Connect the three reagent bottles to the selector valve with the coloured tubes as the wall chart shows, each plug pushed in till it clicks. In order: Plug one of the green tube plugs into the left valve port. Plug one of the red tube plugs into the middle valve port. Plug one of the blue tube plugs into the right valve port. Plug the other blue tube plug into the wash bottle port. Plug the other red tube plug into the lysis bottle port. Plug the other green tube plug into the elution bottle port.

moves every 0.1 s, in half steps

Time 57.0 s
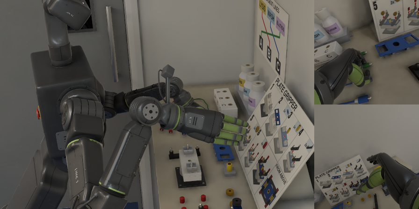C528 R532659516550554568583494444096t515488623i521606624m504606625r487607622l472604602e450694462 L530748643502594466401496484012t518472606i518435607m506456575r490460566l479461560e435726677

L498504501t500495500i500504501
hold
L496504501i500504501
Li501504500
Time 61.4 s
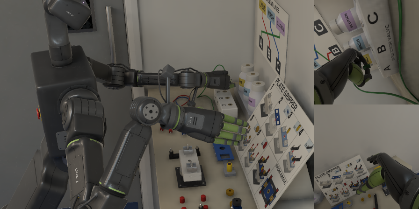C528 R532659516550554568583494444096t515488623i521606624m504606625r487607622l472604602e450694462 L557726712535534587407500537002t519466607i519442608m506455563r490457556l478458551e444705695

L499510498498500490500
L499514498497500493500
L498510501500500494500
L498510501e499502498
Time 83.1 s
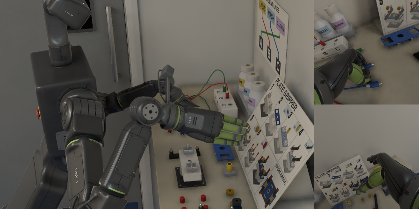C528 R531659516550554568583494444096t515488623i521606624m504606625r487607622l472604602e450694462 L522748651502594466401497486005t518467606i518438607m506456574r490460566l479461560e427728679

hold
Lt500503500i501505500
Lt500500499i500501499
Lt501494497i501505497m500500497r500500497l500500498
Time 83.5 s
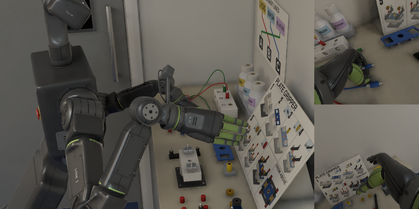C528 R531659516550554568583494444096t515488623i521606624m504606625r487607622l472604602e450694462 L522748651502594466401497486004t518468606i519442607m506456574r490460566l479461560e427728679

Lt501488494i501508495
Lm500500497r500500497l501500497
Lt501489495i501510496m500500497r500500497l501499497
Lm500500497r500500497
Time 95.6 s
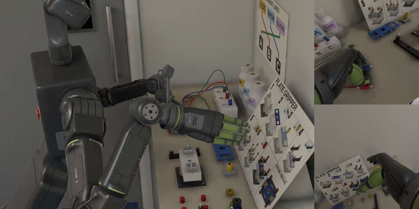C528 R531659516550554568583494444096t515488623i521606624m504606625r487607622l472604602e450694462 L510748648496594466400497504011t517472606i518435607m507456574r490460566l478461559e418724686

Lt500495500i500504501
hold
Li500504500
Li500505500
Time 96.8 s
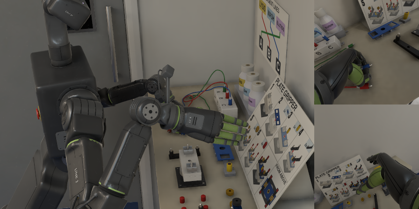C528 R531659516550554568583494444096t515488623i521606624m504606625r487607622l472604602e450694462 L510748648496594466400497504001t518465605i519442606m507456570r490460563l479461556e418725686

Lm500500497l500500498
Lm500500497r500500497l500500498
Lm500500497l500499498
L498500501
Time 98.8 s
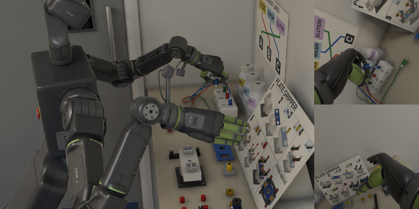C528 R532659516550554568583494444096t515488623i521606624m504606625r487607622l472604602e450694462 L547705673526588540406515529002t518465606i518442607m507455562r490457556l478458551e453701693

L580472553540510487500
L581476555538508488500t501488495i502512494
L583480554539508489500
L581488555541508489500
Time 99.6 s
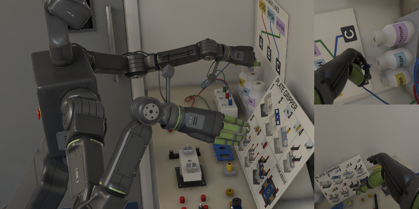C528 R532659516550554568583494444096t515488623i521606624m504606625r487607622l472604602e450694462 L581699696543547577412504547001t518465606i518443608m507455562r490457556l478458551e467690686

L518518513528506494500
L504514505516504496500t501490495i502510494
L499506503t501494497i501506496
Lt501495498i501505497
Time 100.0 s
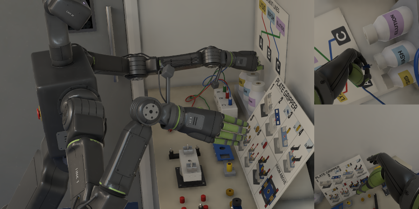C528 R532659516550554568583494444096t515488623i521606624m504606625r487607622l472604602e450694462 L584701698547535581413500550002t518465606i518443608m507455562r490457556l478458551e467691685

hold
hold
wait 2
L496498501
hold
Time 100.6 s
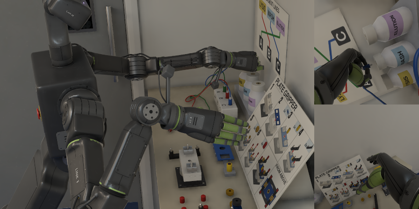C528 R532659516550554568583494444096t515488623i521606624m504606625r487607622l472604602e450694462 L584702698547535581413500550002t518466607i518442608m507455562r490457556l478458551e467692684

hold
L496498501502500499500
hold
hold
hold
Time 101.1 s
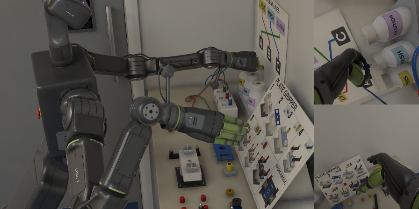C528 R532659516550554568583494444096t515488623i521606624m504606625r487607622l472604602e450694462 L584702698547534581413500550002t518466607i518442608m507455562r490457556l478458551e467692685

hold
L496506501
L496514501
L499516503502500499500
L499512503
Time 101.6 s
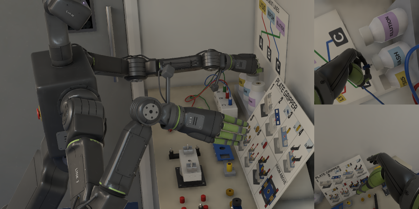C528 R532659516550554568583494444096t515488623i521606624m504606625r487607622l472604602e450694462 L584704698547534582413500550002t518466607i518442608m507455562r490457556l478458551e467693684

L498510501500500500500
L496508501
Lt500494497i501506497
Lt500492497i501508496
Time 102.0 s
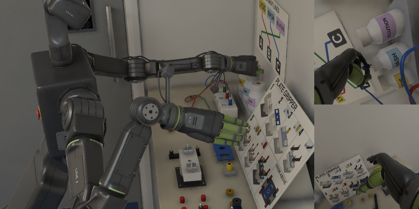C528 R531659516550554568583494444096t515488623i521606624m504606625r487607622l472604602e450694462 L584705698547533582414500550002t518466606i518442608m507455562r490457556l478458551e467694684

Lt501491496i502509495
Lt501490495i502510494
L497504503t501489495i502511494
Lt502486493i503514492m500500501
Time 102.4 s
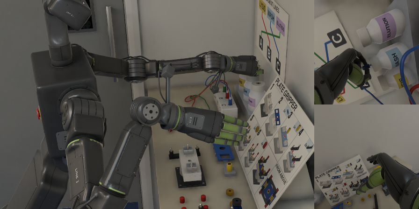C528 R532659516550554568583494444096t515488623i521606624m504606625r487607622l472604602e450694462 L584706698547533582414500550001t517465606i518442607m507455562r490457556l478458551e467694684

L495506504497500497500t503481489i504518488
L495508504493500494500t503481488
L495512504493498494500t503480488i504519487
L495514504493498494500t503481489
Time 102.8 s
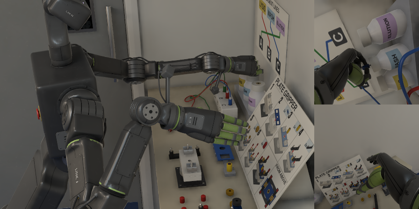C528 R531659516550554568583494444096t515488623i521606624m504606625r487607622l472604602e450694462 L584706698548534581413505550001t517464606i518442607m507455563r490457556l478458551e466695684

L495518504494500496500
L495520504
L496524506
L496528506
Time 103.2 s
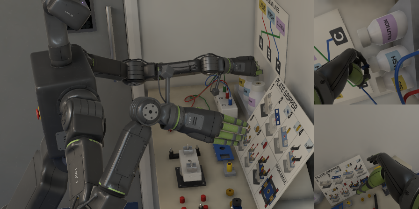C528 R531659515550553568583494444096t515488623i521606624m504606625r487607622l472604602e450694462 L584707698550535580414509550000t516464606i519442607m507455563r490457556l478458551e465696683

L496530506
L497528508
hold
hold
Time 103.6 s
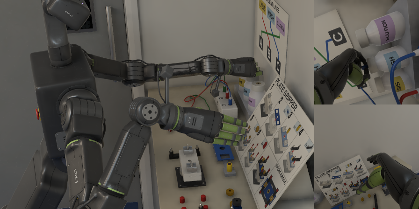C528 R531659515550553568583494444096t515488623i521606624m504606625r487607622l472604602e450693462 L584708698550535579414509550000t515464605i519442607m507455563r490457556l478458551e465697683

L497524508
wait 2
L496518506
L496510506t506481489
L495504504
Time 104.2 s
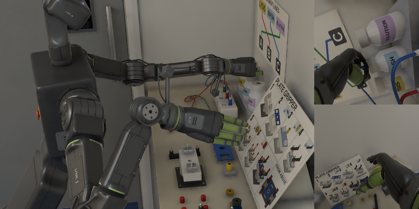C528 R531659516550554568583494444096t515488623i521606624m504606625r487607622l472604602e450693462 L584708698550535579414509550000t516464606i519442607m507455563r490457556l478458551e465697683

L495498504t505485493i503515491
Lt501495498i501506498
Lt499501500i500499500
L495500504t499503501i500497500
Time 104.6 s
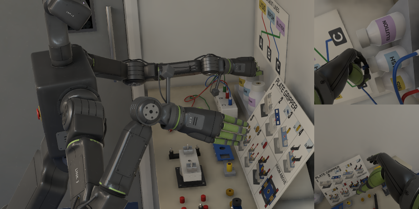C528 R532659516550554568583494444096t515488623i521606624m504606625r487607622l472604602e450694462 L584708698549535580414508550003t516466606i519441608m507455563r490457556l478458551e465697684

Lt499505501i500495500
Lt500507500i499494499m500501505r500502504l500502504
Lt501505500i499494499m500502507r500501504l500501503
Li499497500m500502508r500502507l501502506
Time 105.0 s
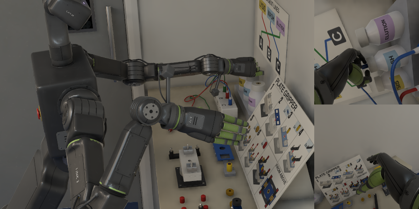C528 R532659516550554568583494444096t515488623i521606624m504606625r487607622l472604602e450694462 L583708698549535580413508550012t516472607i518434607m507457569r490459559l478459554e465697684

Lt501500500m499500506l501500503
L494494496i500501501r500500504l500500503
L491492493m500499502r500500502l500500502
L487490488497500499500m500500502r500500502
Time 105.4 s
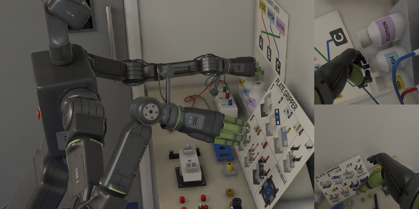C528 R532659516550554568583494444096t515488623i521606624m504606625r487607622l472604602e450694462 L582707697549535580414508550012t517472607i517434608m506457573r490459564l478460558e464697684

L480490482494500502500
L461494470482498509500m500500501l501500501
L440500461469496514500r500500501e477502524
L424506458464496518500
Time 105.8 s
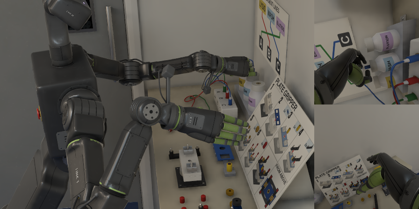C528 R532659516550554568583494444096t515488623i521606624m504606625r487607622l472604602e450694462 L573707689545551573412510547011t517472606i518434608m506457574r490460566l479460559e461698687

L415514456462496519500l500501501
L411522457461496521500
L408526462460498524500
L410528466460498524500
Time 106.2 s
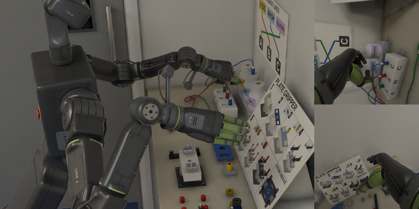C528 R532659516550554568583494444096t515488623i521606624m504606625r487607622l472604602e450694462 L556712680535573559410509543011t517472606i518434608m506457574r490460566l478461560e452701692

L408532467460498524500
L411534468462500523500
L409536470462500523500
L410538472461500526500
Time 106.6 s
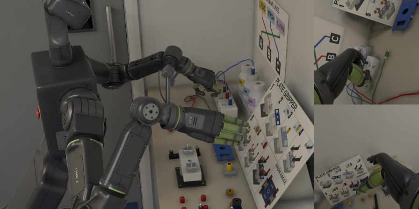C528 R532659516550554568583494444096t515488623i521606624m504606625r487607622l472604602e450694462 L534721671520593532409505541011t517472606i518434608m506457574r490460566l478461560e442705697

L410540472461502526500
L412542472462504525500
L413544473462506525500
L418546476461506526500
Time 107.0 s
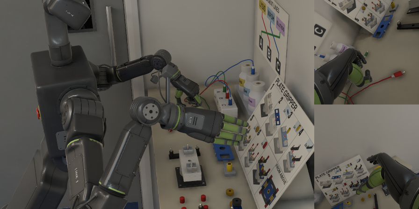C528 R532659516550554568583494444096t515488623i521606624m504606625r487607622l472604602e450694462 L514731664502600504410500543011t517472606i518434608m506457574r490460566l478461560e429708700

L426546479461506526500
L441542486462508525500
L457536493466510524500
L475526497472508517500
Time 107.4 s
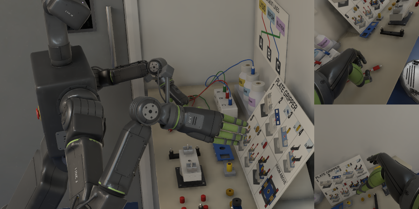C528 R531659516550554568583494444096t515488623i521606624m504606625r487607622l472604602e450694462 L502740660485596479413497549011t517472606i518434608m506457574r490460566l478461560e419710701

L489518498479506512500
L496510500
L498502501497500503500
hold
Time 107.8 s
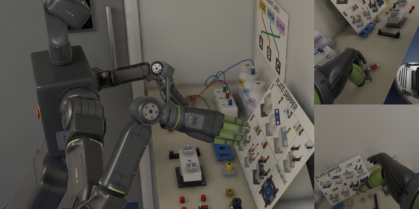C528 R531659516550554568583494444096t515488623i521606624m504606625r487607622l472604602e450694462 L501741660480594472414497551011t517472606i518434608m506457574r490460566l478461560e419711700

hold
L493504494
L489510487
L485514484500498500500
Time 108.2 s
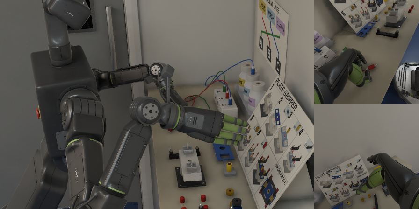C528 R531659516550554568583494444096t515488623i521606624m504606625r487607622l472604602e450694462 L500743658480594472414497551011t517472606i518434608m506457574r490460566l478461560e418711700

L487516483
L491520488
L494520496
L498516501
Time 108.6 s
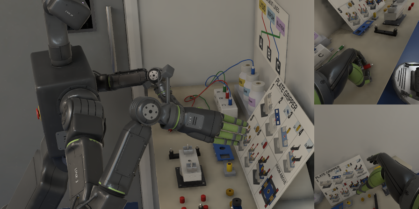C528 R531659516550554568583494444096t515488623i521606624m504606625r487607622l472604602e450694462 L498747656480594472413497550011t517472606i518434608m506457574r490460566l478461560e416713699

L499512503
hold
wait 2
Li499499501
L498502501t501495500i500504501
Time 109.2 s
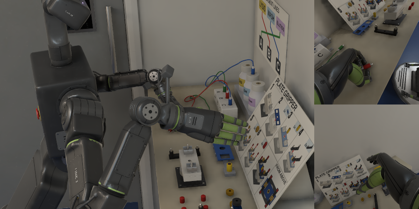C528 R531659516550554568583494444096t515488623i521606624m504606625r487607622l472604602e450694462 L499748655481594472413497550011t517472606i518435607m506457574r490460566l478461560e416713699

hold
Li500505500
Lt500498500i501505500
Li501505500
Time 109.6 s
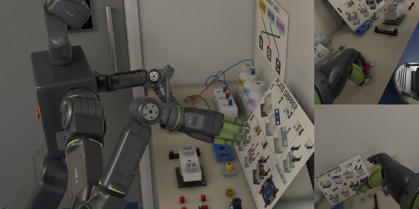C528 R531659516550554568583494444096t515488623i521606624m504606625r487607622l472604602e450694462 L499748655481594472413497550003t518467606i518440607m506457574r490460566l478461560e416713699

Lt500501500i500500501
Lt500498498i500503498m500500499r500500499l501500499
Lt501493496i501506496m500500497r500500497l501500497
Lt501489494i502510494
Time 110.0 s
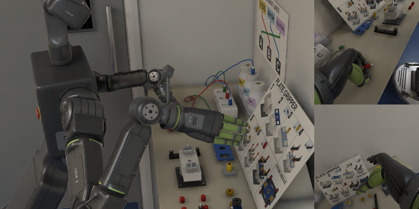C528 R531659516550554568583494444096t515488623i521606624m504606625r487607622l472604602e450694462 L498748655480594472413497550002t518466605i519442606m506457573r490460564l479461558e416713699

Li502509496m500500497r500500497l501500497
Lt501493497i501507498m500500497r500500497l501499497
Lt500496499i500504500m500500497
Lt500495499i500505499m500500497r500500497l500500498
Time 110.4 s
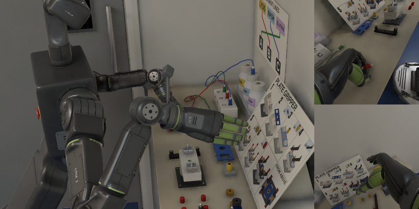C528 R531659516550554568583494444096t515488623i521606624m504606625r487607622l472604602e450694462 L498748655480594472413497550001t518466606i519442607m506457569r490460561l479460555e416713699

Lt501493497i501507497m500500497r500499497l500500498
L499498503t501491496i501508496m500500497l500500498
L499492503t502490495i502509495m500500497r500499497l500499498
L499482503502498499500t501492496i501508496m500500497
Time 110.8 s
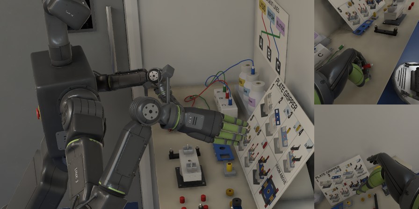C528 R531659516550554568583494444096t515488623i521606624m504606625r487607622l472604602e450694462 L498747656480594472413496550001t518465606i519442607m506457565r490459558l479460552e416713699

L501470502505498496500t501496498i501505498r500499498l500499499
L507448506511498489500i501504498m500499498l500499499
L512428510517498483500r500499499
L525416520522498479500m500498499r500499499l500499499
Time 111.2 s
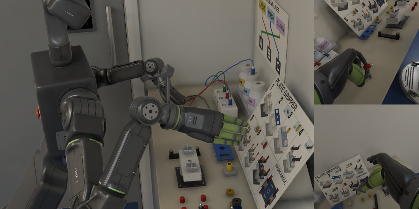C528 R531659516550554568583494444096t515488623i521606624m504606625r487607622l472604602e450694462 L501735658490598481412500548002t518466606i519442607m506456563r490458556l478459551e417709702

L539412530524498478500
L548416537526498479500
L554422541526498479500
L560430546526500479500
